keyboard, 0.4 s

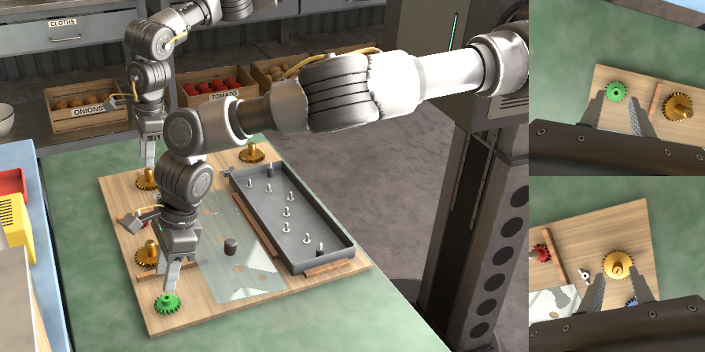R -278 703 1132, -13 99 -6, -40 0 92, 38. L -175 704 732, -22 97 -10, -40 0 92, 38. Base. Camera 791, 0 56 83, 100 0 0

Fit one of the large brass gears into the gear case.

R> f28
